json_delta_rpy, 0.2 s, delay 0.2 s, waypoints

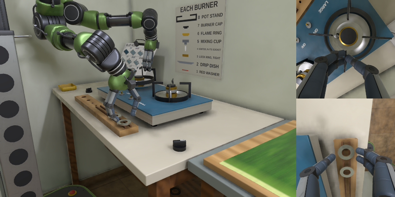R 154 -419 881, 0 -1 -100, -99 14 0, 50, tips 0 -34 146, 12 33 146, -12 33 147. L 499 -173 976, -15 4 -99, 84 53 -11, 0, tips 0 7 144, 12 -8 147, -12 -7 146. Base. Camera -264 -991 1131, 65 71 -27, 73 -69 -3

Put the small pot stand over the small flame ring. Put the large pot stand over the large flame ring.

{"right": {"position": {"x": -0.4, "y": 0.2, "z": 0.2}, "thumb": {"thumb_x": 0.0, "thumb_y": 0.4, "thumb_z": 0.0}, "index": {"index_x": 0.0, "index_y": 0.0, "index_z": -0.1}, "middle": {"middle_x": 0.0, "middle_y": 0.2, "middle_z": 0.0}}, "left": {"position": {"x": 1.1, "y": 0.0, "z": -4.2}, "rotation": {"roll": 0.5, "pitch": 1.5, "yaw": -0.3}, "thumb": {"thumb_x": 0.0, "thumb_y": -31.1, "thumb_z": -21.1}, "index": {"index_x": 0.0, "index_y": 32.8, "index_z": -22.0}, "middle": {"middle_x": 0.0, "middle_y": 27.5, "middle_z": -15.5}}, "base": {"forward": 0.0, "left": 0.1, "turn_left": 0.0}}
